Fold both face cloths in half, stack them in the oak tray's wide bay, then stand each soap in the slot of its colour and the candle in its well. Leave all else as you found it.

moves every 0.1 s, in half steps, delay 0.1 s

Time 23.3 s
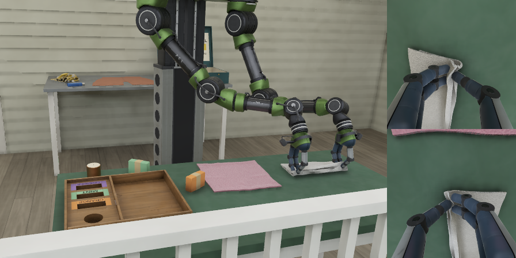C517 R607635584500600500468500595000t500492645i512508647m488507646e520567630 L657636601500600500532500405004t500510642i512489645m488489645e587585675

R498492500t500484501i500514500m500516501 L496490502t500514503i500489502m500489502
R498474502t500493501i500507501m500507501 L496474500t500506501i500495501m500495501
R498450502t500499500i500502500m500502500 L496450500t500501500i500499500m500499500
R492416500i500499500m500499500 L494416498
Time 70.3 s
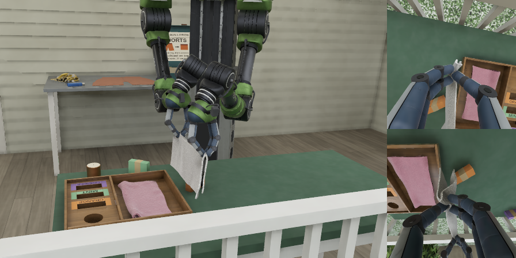C517 R491592552512595471593500538000t500487645i512501645m488502646e475583643 L510592506512595472407500462000t500509645i512496646m488497646e547579601

B502500482
B501500491
hold
hold
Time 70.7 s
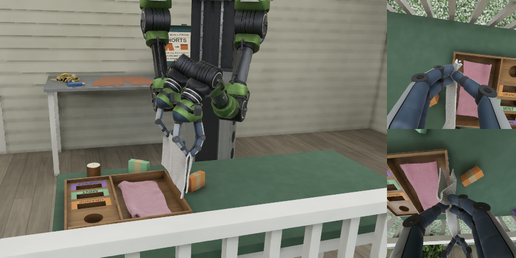C517 R485592552510595471594500533000t500487645i512501645m488502646e472583645 L501592506510595471406500467000t500509645i512496646m488497646e541579599

hold
hold
hold
hold
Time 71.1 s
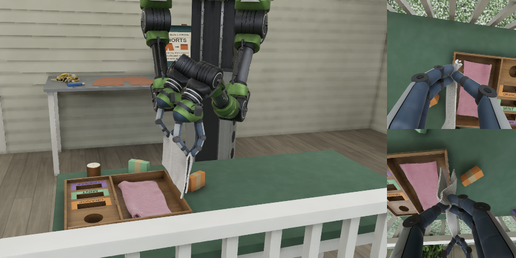C517 R485592552510595471594500533000t500487645i512501645m488502646e472583645 L501592506510595471406500467000t500509645i512496646m488497646e541579599

hold
hold
hold
hold
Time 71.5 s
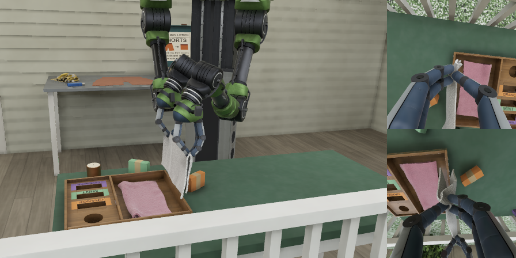C517 R485592552510595471594500533000t500487645i512501645m488502646e472583645 L501592506510595471406500467000t500509645i512496646m488497646e541579599

hold
hold
hold
hold
hold
